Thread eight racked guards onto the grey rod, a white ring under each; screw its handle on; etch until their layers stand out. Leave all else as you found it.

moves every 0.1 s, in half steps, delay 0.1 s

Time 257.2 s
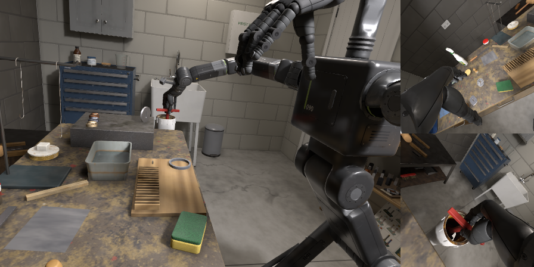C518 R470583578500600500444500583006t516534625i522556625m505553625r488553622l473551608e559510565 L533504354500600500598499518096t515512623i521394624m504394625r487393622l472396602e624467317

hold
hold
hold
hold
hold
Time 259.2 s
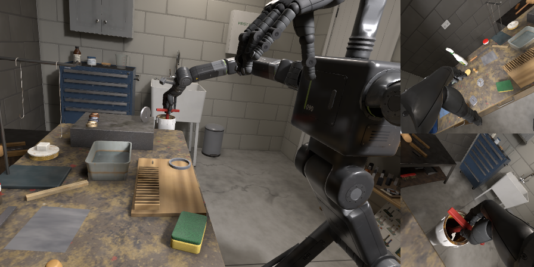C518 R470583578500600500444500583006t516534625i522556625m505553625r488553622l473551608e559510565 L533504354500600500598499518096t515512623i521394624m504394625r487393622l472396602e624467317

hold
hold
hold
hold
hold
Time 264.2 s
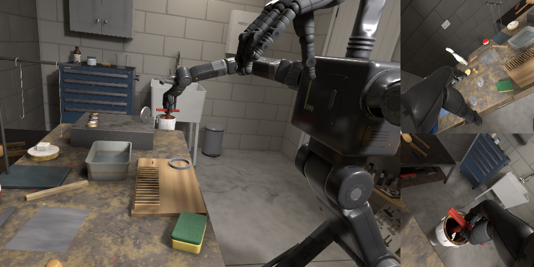C518 R470583578500600500444500583006t516534625i522556625m505553625r488553622l473551608e559510565 L533504354500600500598499518096t515512623i521394624m504394625r487393622l472396602e624467317

hold
hold
hold
hold
hold
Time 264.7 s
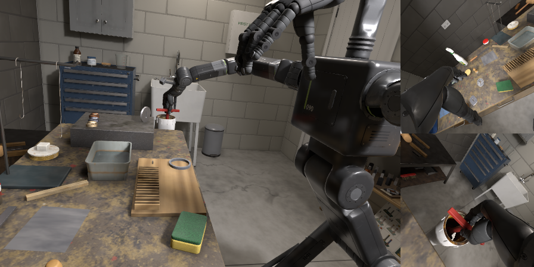C518 R470583578500600500444500583006t516534625i522556625m505553625r488553622l473551608e559510565 L533504354500600500598499518096t515512623i521394624m504394625r487393622l472396602e624467317

hold
hold
hold
hold
hold
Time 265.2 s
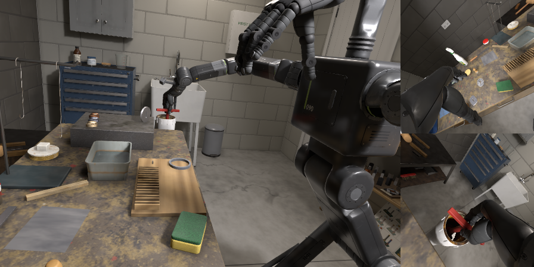C518 R470583578500600500444500583006t516534625i522556625m505553625r488553622l473551608e559510565 L533504354500600500598499518096t515512623i521394624m504394625r487393622l472396602e624467317

hold
hold
hold
hold
hold
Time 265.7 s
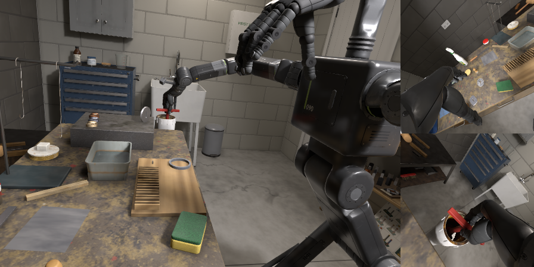C518 R470583578500600500444500583006t516534625i522556625m505553625r488553622l473551608e559510565 L533504354500600500598499518096t515512623i521394624m504394625r487393622l472396602e624467317

hold
hold
hold
hold
hold
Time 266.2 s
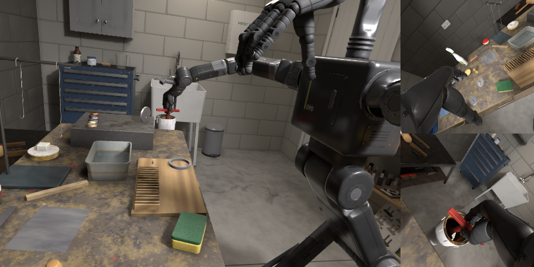C518 R470583578500600500444500583006t516534625i522556625m505553625r488553622l473551608e559510565 L533504354500600500598499518096t515512623i521394624m504394625r487393622l472396602e624467317

hold
hold
hold
hold
hold
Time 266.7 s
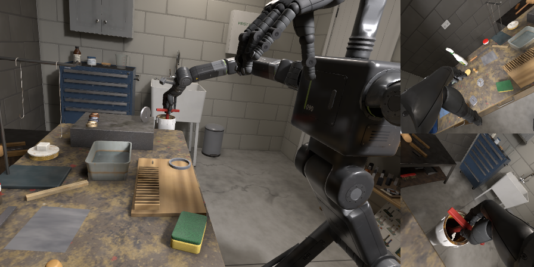C518 R470583578500600500444500583006t516534625i522556625m505553625r488553622l473551608e559510565 L533504354500600500598499518096t515512623i521394624m504394625r487393622l472396602e624467317

hold
hold
hold
hold
hold
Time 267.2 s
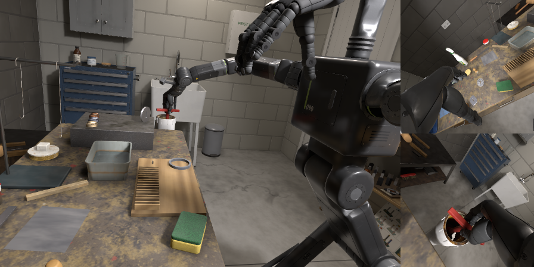C518 R470583578500600500444500583006t516534625i522556625m505553625r488553622l473551608e559510565 L533504354500600500598499518096t515512623i521394624m504394625r487393622l472396602e624467317

hold
hold
hold
hold
hold
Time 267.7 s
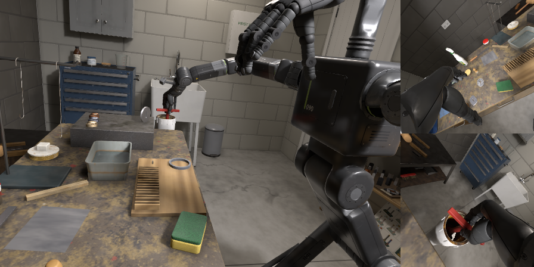C518 R470583578500600500444500583006t516534625i522556625m505553625r488553622l473551608e559510565 L533504354500600500598499518096t515512623i521394624m504394625r487393622l472396602e624467317

hold
hold
hold
hold
hold
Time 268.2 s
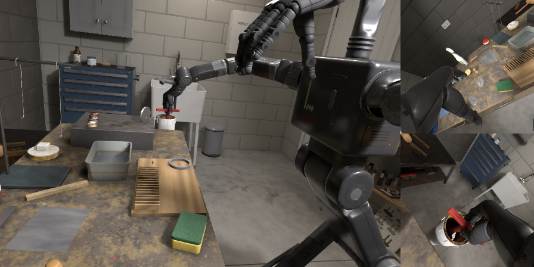C518 R470583578500600500444500583006t516534625i522556625m505553625r488553622l473551608e559510565 L533504354500600500598499518096t515512623i521394624m504394625r487393622l472396602e624467317

hold
hold
hold
hold
hold
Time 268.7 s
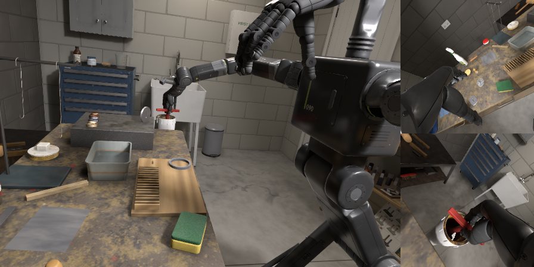C518 R470583578500600500444500583006t516534625i522556625m505553625r488553622l473551608e559510565 L533504354500600500598499518096t515512623i521394624m504394625r487393622l472396602e624467317

hold
hold
hold
hold
hold
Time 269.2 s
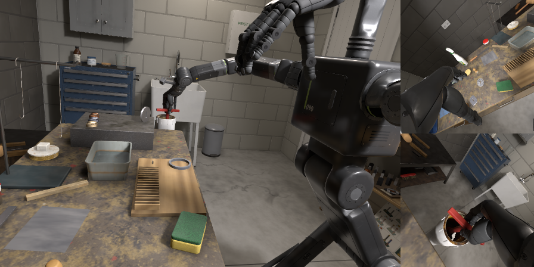C518 R470583578500600500444500583006t516534625i522556625m505553625r488553622l473551608e559510565 L533504354500600500598499518096t515512623i521394624m504394625r487393622l472396602e624467317

hold
hold
hold
hold
hold
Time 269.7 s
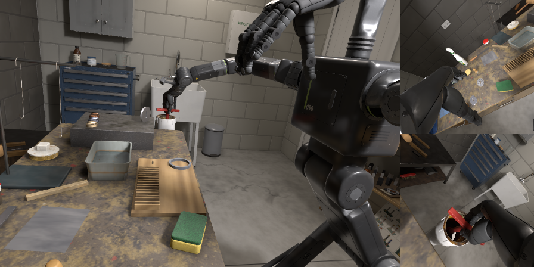C518 R470583578500600500444500583006t516534625i522556625m505553625r488553622l473551608e559510565 L533504354500600500598499518096t515512623i521394624m504394625r487393622l472396602e624467317

hold
hold
hold
hold
hold
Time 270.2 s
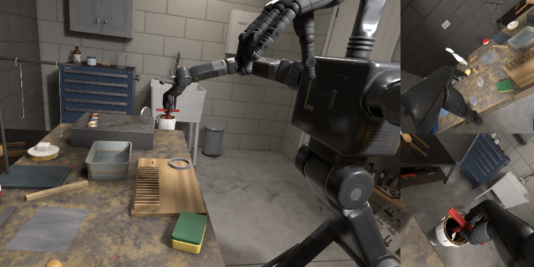C518 R470583578500600500444500583006t516534625i522556625m505553625r488553622l473551608e559510565 L533504354500600500598499518096t515512623i521394624m504394625r487393622l472396602e624467317

hold
hold
hold
hold
Rt501531486i498475487m500494497r500497499
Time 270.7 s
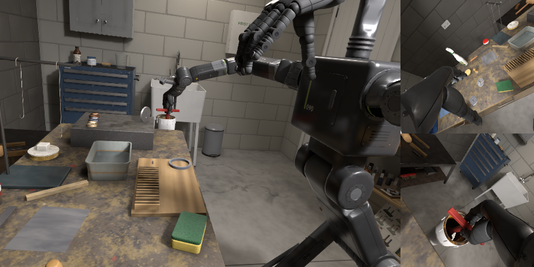C518 R470583578500600500444500583006t516534625i522556625m505553625r488553622l473551608e559510565 L533504354500600500598499518096t515512623i521394624m504394625r487393622l472396602e624467317

hold
hold
hold
hold
hold
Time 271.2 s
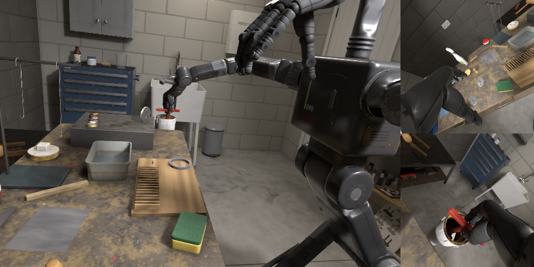C518 R470583578500600500444500583006t515534624i521557625m504553625r488553622l473551608e559510565 L533504354500600500598499518096t515512623i521394624m504394625r487393622l472396602e624467317

hold
hold
hold
hold
hold
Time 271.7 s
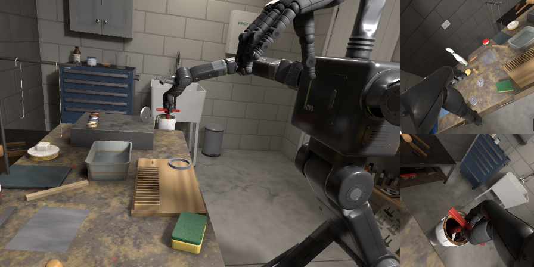C518 R470583578500600500444500583006t515534624i521557625m504553625r488553622l473551608e559510565 L533504354500600500598499518096t515512623i521394624m504394625r487393622l472396602e624467317

hold
hold
hold
hold
hold
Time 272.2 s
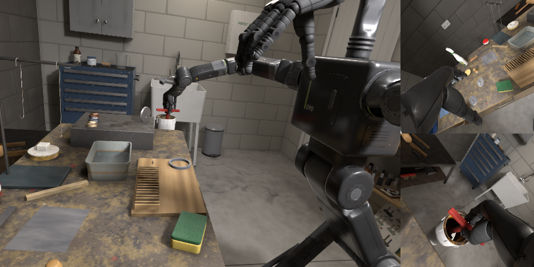C518 R470583578500600500444500583006t515534624i521557625m504553625r488553622l473551608e559510565 L533504354500600500598499518096t515512623i521394624m504394625r487393622l472396602e624467317

hold
hold
hold
hold
hold
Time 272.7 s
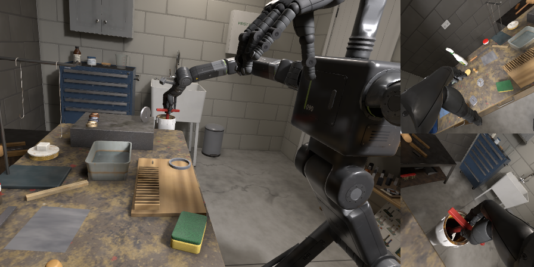C518 R470583578500600500444500583006t515534624i521557625m504553625r488553622l473551608e559510565 L533504354500600500598499518096t515512623i521394624m504394625r487393622l472396602e624467317

hold
hold
hold
hold
hold
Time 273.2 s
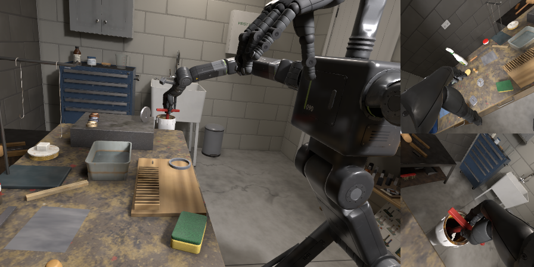C518 R470583578500600500444500583006t515534624i521557625m504553625r488553622l473551608e559510565 L533504354500600500598499518096t515512623i521394624m504394625r487393622l472396602e624467317

hold
hold
hold
hold
hold
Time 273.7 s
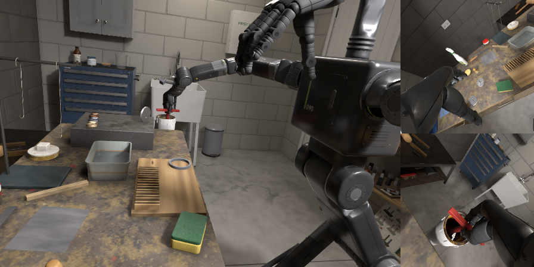C518 R470583578500600500444500583006t515534624i521557625m504553625r488553622l473551608e559510565 L533504354500600500598499518096t515512623i521394624m504394625r487393622l472396602e624467317

hold
hold
hold
hold
hold
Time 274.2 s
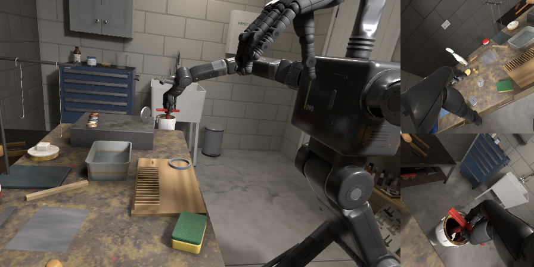C518 R470583578500600500444500583006t515534624i521557625m504553625r488553622l473551608e559510565 L533504354500600500598499518096t515512623i521394624m504394625r487393622l472396602e624467317

hold
hold
hold
hold
hold
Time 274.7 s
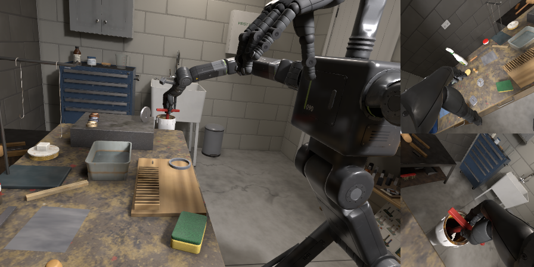C518 R470583578500600500444500583006t515534624i521557625m504553625r488553622l473551608e559510565 L533504354500600500598499518096t515512623i521394624m504394625r487393622l472396602e624467317

hold
hold
hold
hold
hold
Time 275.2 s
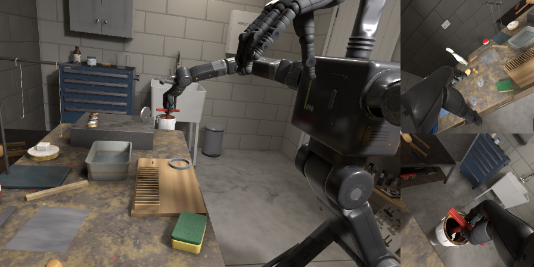C518 R470583578500600500444500583006t515534624i521557625m504553625r488553622l473551608e559510565 L533504354500600500598499518096t515512623i521394624m504394625r487393622l472396602e624467317

hold
hold
hold
hold
hold
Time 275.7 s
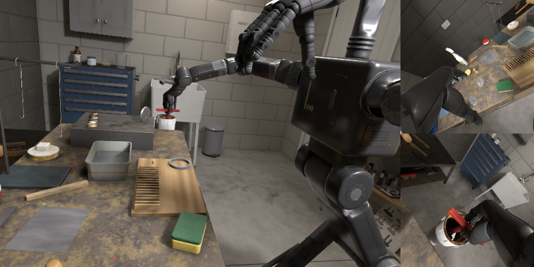C518 R470583578500600500444500583006t515534624i521557625m504553625r488553622l473551608e559510565 L533504354500600500598499518096t515512623i521394624m504394625r487393622l472396602e624467317

hold
hold
hold
hold
hold
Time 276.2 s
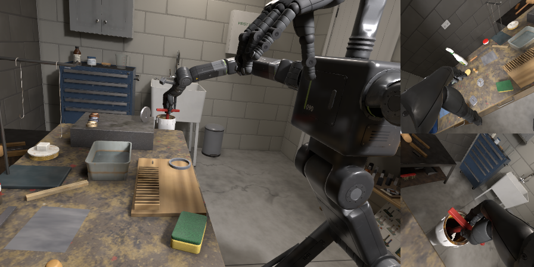C518 R470583578500600500444500583006t515534624i521557625m504553625r488553622l473551608e559510565 L533504354500600500598499518096t515512623i521394624m504394625r487393622l472396602e624467317

hold
hold
hold
hold
hold
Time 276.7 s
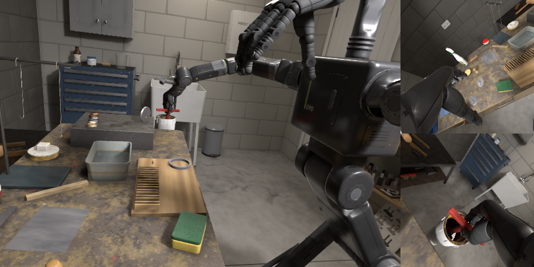C518 R470583578500600500444500583006t515534624i521557625m504553625r488553622l473551608e559510565 L533504354500600500598499518096t515512623i521394624m504394625r487393622l472396602e624467317

hold
hold
hold
hold
hold
